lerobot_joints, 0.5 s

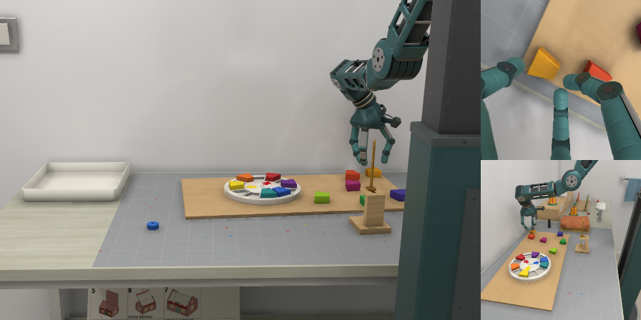R joints -13 30 52 -40 -88 -80, 533 31 59, 0 0 -100, -11 99 0, 36, tips 0 -54 153, 10 6 153, -10 6 153. Torso joints 762. Base. Camera -1004 432 497, 96 -4 -28, -3 -100 1
{"j1.pos": -12.8, "j2.pos": 30.1, "j3.pos": 52.2, "j4.pos": -39.6, "j5.pos": -88.1, "j6.pos": -80.1, "grip.pos": 24, "thumb_x.pos": 0.0, "thumb_y.pos": -54.2, "thumb_z.pos": 152.7, "index_x.pos": 10.5, "index_y.pos": 6.0, "index_z.pos": 152.7, "middle_x.pos": -10.4, "middle_y.pos": 6.0, "middle_z.pos": 152.7, "t1.pos": 762.3, "forward.pos": 0.0, "left.pos": 0.0, "turn_left.pos": 0.0}

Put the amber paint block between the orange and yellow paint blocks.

{"j1.pos": -12.5, "j2.pos": 32.1, "j3.pos": 43.9, "j4.pos": -39.9, "j5.pos": -82.9, "j6.pos": -76.7, "grip.pos": 24, "thumb_x.pos": 0.0, "thumb_y.pos": -54.6, "thumb_z.pos": 152.6, "index_x.pos": 10.1, "index_y.pos": 6.4, "index_z.pos": 152.7, "middle_x.pos": -10.1, "middle_y.pos": 6.4, "middle_z.pos": 152.7, "t1.pos": 762.3, "forward.pos": 0.0, "left.pos": 0.0, "turn_left.pos": 0.0}
